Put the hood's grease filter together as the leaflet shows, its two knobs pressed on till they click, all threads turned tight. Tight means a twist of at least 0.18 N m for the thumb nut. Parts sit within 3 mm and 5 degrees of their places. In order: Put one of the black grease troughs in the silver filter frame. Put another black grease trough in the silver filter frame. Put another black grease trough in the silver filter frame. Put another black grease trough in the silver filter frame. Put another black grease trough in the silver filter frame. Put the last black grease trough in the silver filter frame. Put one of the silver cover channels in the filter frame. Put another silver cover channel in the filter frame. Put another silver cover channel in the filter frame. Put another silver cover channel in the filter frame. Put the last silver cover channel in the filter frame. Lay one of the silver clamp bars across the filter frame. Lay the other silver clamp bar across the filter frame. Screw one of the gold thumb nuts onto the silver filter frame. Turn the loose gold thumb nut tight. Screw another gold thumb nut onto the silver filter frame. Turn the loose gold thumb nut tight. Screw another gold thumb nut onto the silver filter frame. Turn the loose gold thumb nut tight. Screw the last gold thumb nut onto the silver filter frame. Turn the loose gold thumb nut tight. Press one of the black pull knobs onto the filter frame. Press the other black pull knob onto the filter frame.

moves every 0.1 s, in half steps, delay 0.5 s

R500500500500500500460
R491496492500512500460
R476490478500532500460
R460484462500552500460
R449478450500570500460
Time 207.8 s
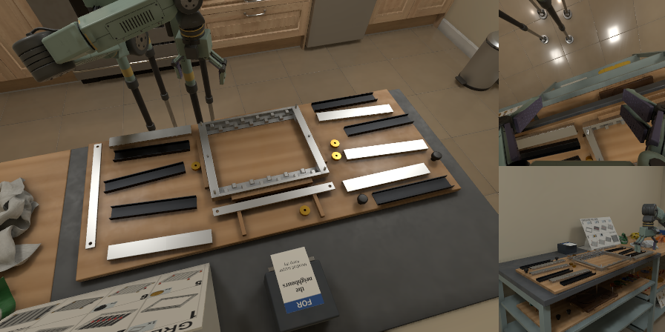C557 R464639426500600500599500489120e381598396

R443474444500578500460
R440474445500578500468
R439476447500580500500e441502526
R437476450502580501500e445504527
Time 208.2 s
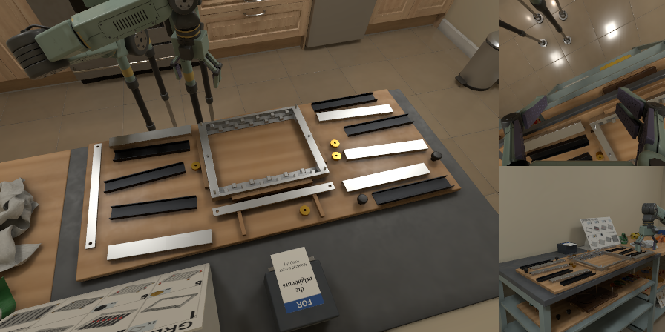C557 R461637423500600500597500474105e378597397

R435476453502578501500
R431474456499580502500
R429476462499578502500e447484549
R428476464499578502500e453502536
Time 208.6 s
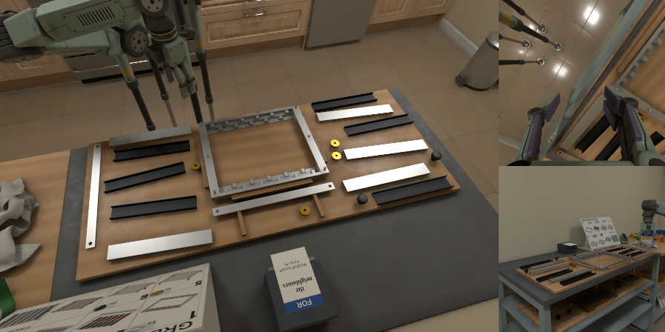C557 R446631410501600500560499420064e359594406

R423478468500580500500e453498544
R423480472500580500500e453486558
R422482476502580501500e458478566
R420486480501580503500e460500548
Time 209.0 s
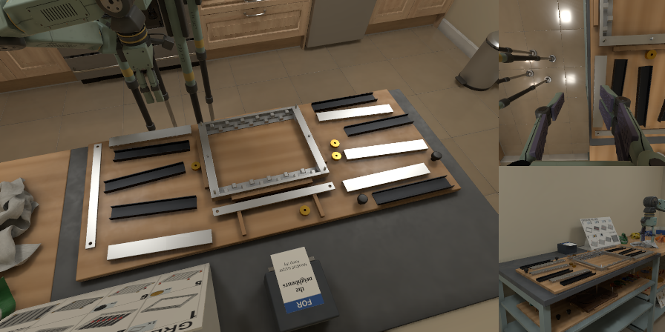C557 R432626401501600500506500400060e346591416

R423490484499578502500e460508543
R420494487499580502500
R420496491502580501500
R419498493502578501500e470490569
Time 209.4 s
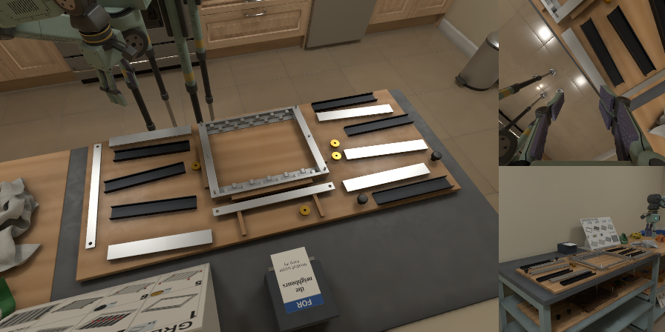C557 R415621394501600500448501415060e336589428

R422500495499574502500e470512547
R428500497499568502500e474512540
R447500497500550500500
R475500498500524500500
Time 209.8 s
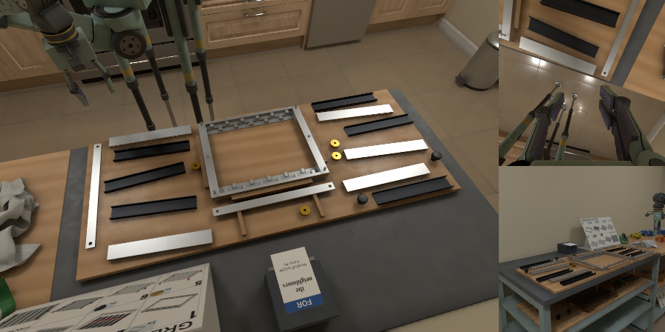C557 R398620391500600500409501459060e328588440

R496500500501508503500
hold
R500500500
hold
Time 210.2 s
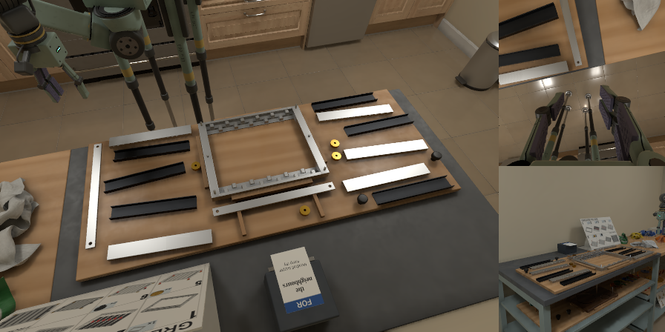C557 R384620391500600500400500504060e323590448

hold
B500501501
B502505503
B504510506
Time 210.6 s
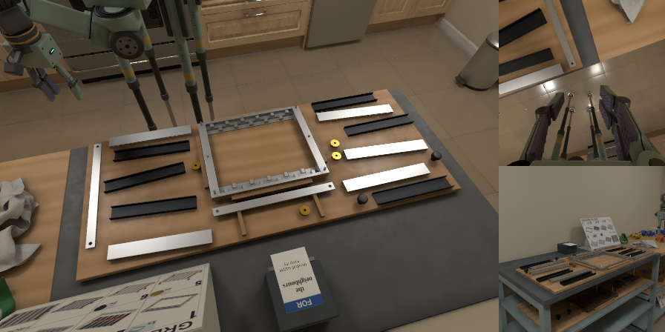C557 R382620391500600500401500511060e322589451

B505516510
B506520513
B508525515
B510529518
B511533521
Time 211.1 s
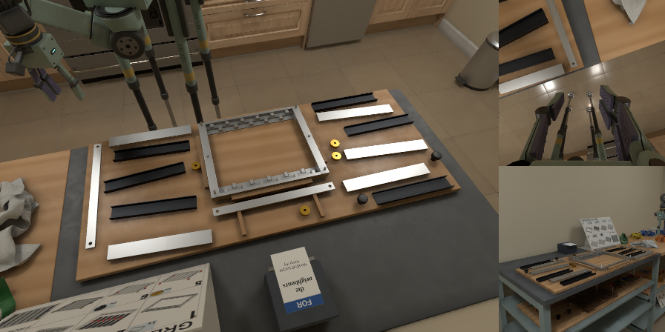C557 R385620389500600500400500510060e325589449

B512536523
B512538524
B513540525
B513542527
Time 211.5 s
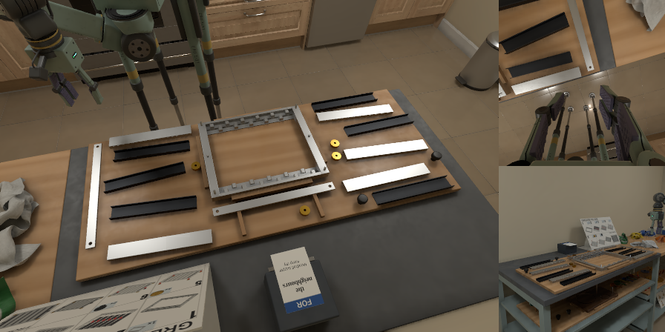C557 R399620385500600500400500506060e334589444

B514544528
B514544528
B514544528
B514544528
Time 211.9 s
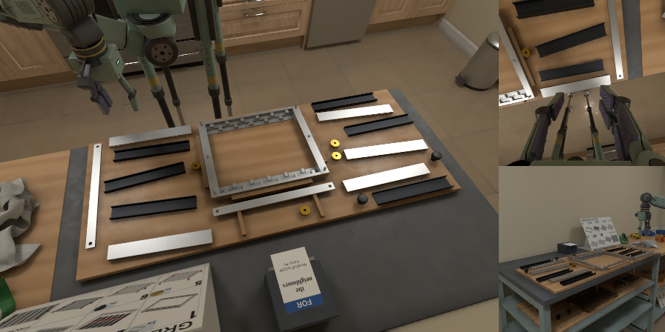C557 R424620379500600500400500499060e355589433

B513541526
B512539524
B512536522
B511533521
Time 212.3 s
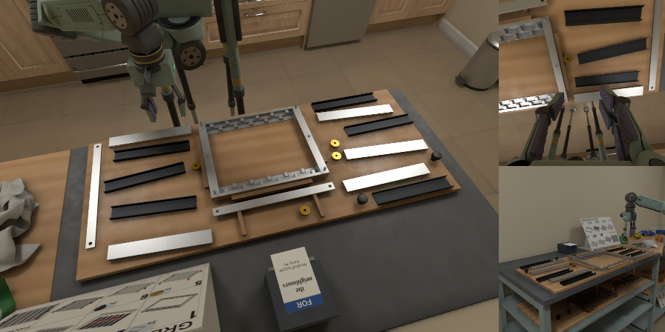C557 R459620373500600500401500490060e389589420

B510530519
B508525516
B507521514
B506516511
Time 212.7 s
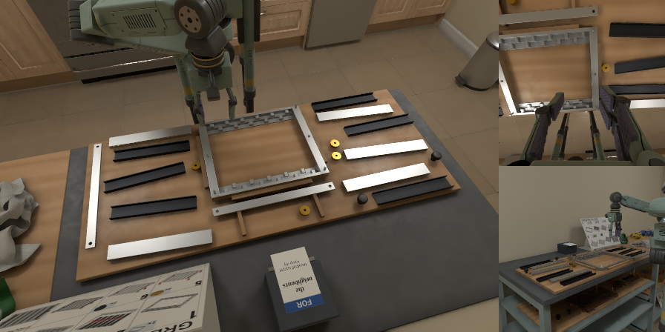C557 R484620371499600500401499483060e408589414

B504512508
B502507504
hold
hold
